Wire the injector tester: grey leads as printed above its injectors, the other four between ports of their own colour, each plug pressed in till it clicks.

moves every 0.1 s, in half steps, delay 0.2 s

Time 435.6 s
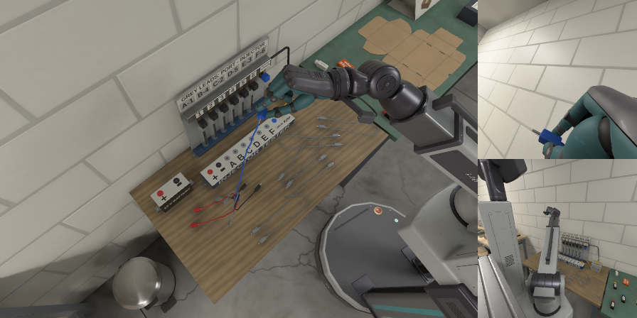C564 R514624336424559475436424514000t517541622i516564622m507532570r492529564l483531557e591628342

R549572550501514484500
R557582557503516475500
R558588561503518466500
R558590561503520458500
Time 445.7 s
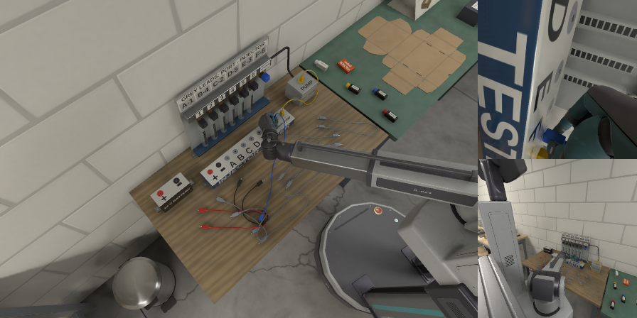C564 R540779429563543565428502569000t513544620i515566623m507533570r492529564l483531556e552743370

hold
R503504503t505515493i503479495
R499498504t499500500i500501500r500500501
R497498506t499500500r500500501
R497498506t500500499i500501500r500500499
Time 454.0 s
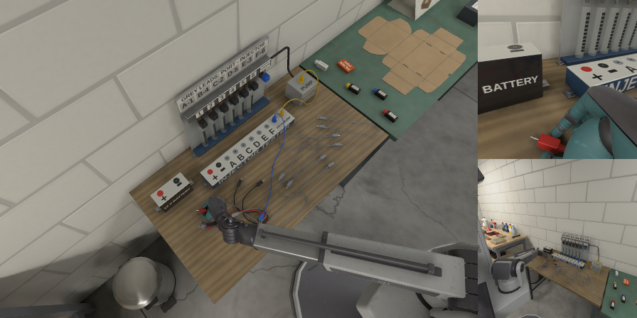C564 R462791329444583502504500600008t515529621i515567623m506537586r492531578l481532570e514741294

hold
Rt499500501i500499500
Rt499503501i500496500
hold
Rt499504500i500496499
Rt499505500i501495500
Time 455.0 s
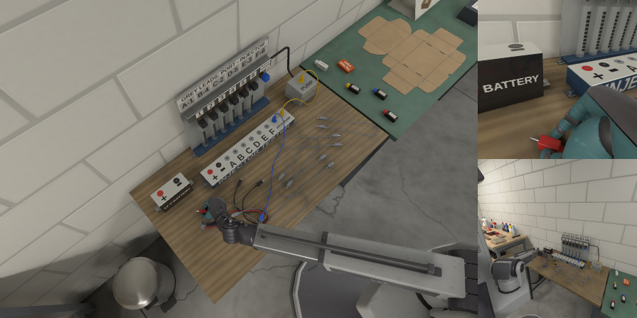C564 R462791328443582502504500600001t516533622i516561622m506536587r492531578l482532570e514741294

Rt498505500i500501500
Rt499505498i500501500r500500499
Rt500513495i501493499m500499497r500499497l501500498
Rt501518491i503482495m500498496r500499496l502499496
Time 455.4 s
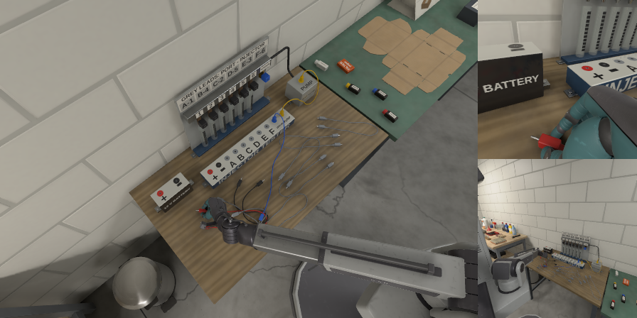C564 R462791328443582502504500600000t517536623i516563622m506536587r492531578l482532570e514741294

Rt500517492i503480494m500498496r500499496
Rt500515494i503482495m500498496r500499496l502499496
R501496501t499509497i501489497m500498496r500499496l501499496
R501492501t499507498i501492498m500499496r500499496l501499496
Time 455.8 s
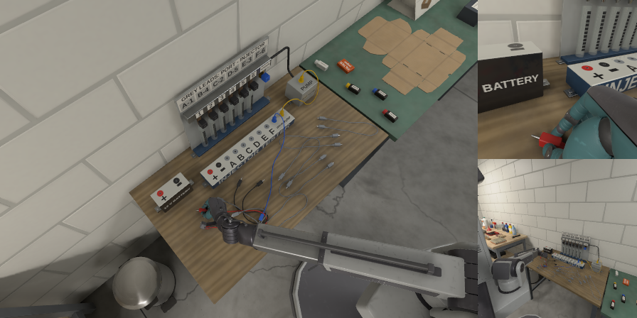C564 R462791329444583502504500600000t517539621i516562622m506534583r492530575l483531566e514741294

R501482501m500499496r500499496l501499496
R501472501m501499496r500499496l501500496
R504460496500500503500t501509497m501499496r500499496
R507448487501498507500m500499496r500499496
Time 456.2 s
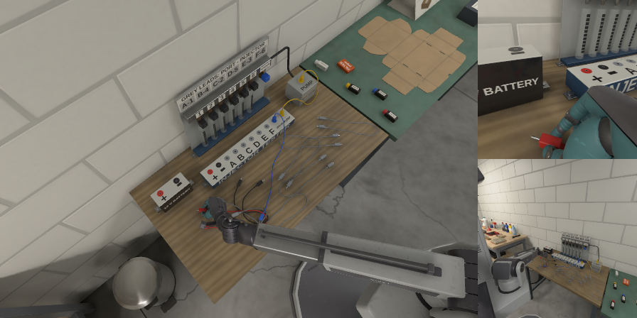C564 R462789329444583502504500600000t516537622i516562622m506533578r492529570l484530561e514740294

R511430477503496508500m500499496r500500496l500501498
R513412470503496511500
R516402465503496511500m500500497r500500497
R517396458503494514500t501511496i501490498r500500497
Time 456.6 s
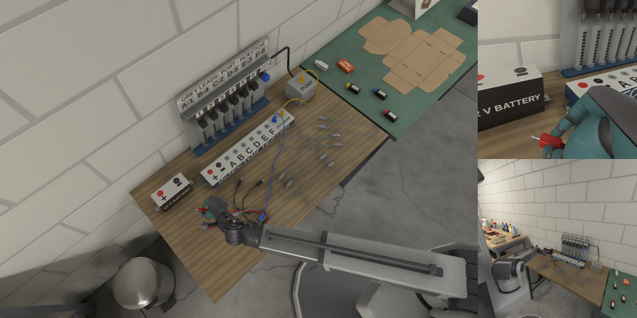C564 R463778326441580502503499600000t516538622i516562622m507532574r492528567l484530558e518732291

R517396452503492514500t502513495i502487497m500501498
R516398448503492514500t502514494i502485496
R514400443503490514500t502516493i503483495r499501498
R513404439503490514500t502519492i503481494m500500499
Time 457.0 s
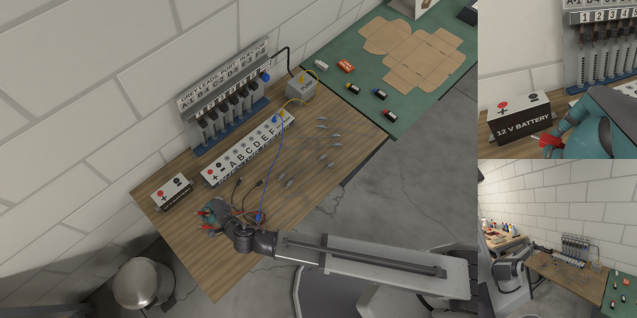C564 R466754315433574501498497600000t516538622i516562622m507532571r492528565l483531557e526716283

R510408434503488514500i503480494
R506412432503488514500
R501424436501490513500
R499436445500490511500t503520491i503481494
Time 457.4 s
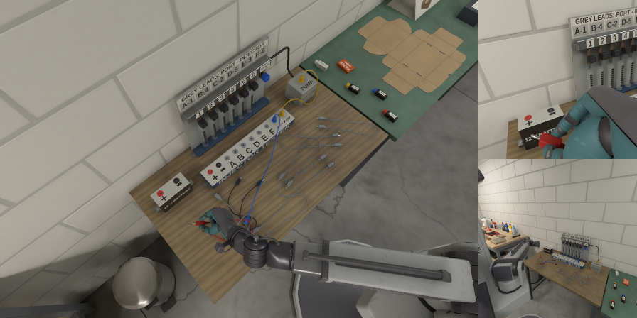C564 R468734301426567497491494599000t516538622i516561622m507533570r492529564l483531557e535702273

R497452458499492510500
R497464469500494508500
R497480483501496504500
hold
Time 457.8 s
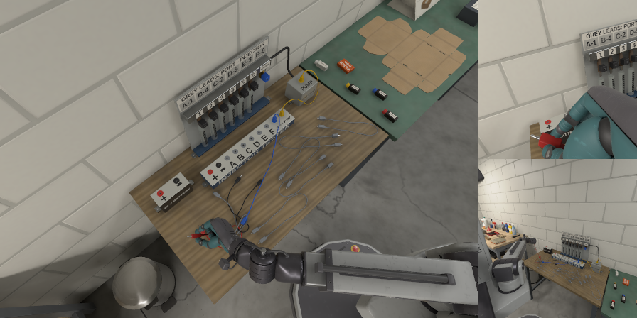C564 R468721290421561493486493599000t516538622i516561622m507533570r492529564l483531557e539694265

hold
R501500504
hold
hold
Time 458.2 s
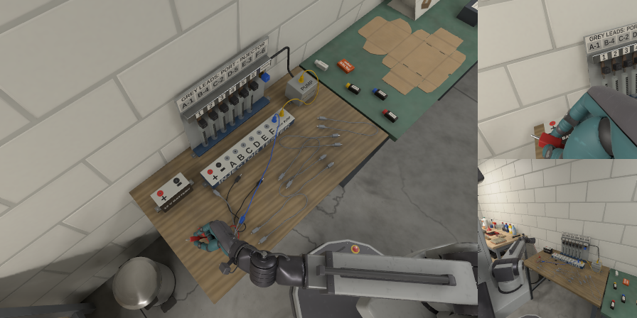C564 R468719288421561493484492598000t516538622i516561622m507533570r492529564l483531557e539692264

hold
hold
R487512490499498499500
R472524475499494496500
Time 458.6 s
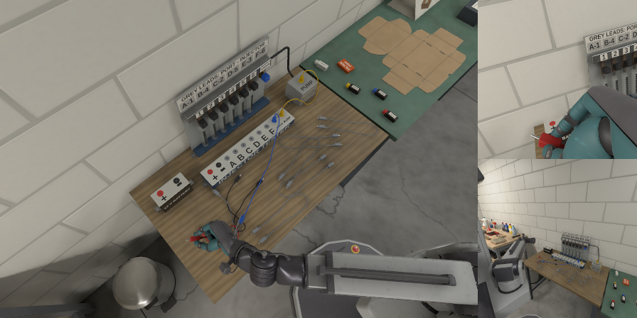C564 R468719288421561492484492598000t516538622i516561622m507533570r492529564l483531557e539692264

R458538460499492493500
R449546452499490493500
R441552443499490493500
R436556439500490492500
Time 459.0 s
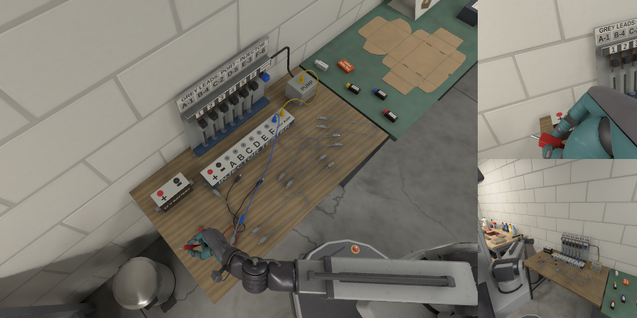C564 R461725281423563489480493598000t516538622i516561622m507533570r492529564l483531557e534695261

R436558436500490492500
R438558438500490492500
R443548446499490493500
R452542455500492494500
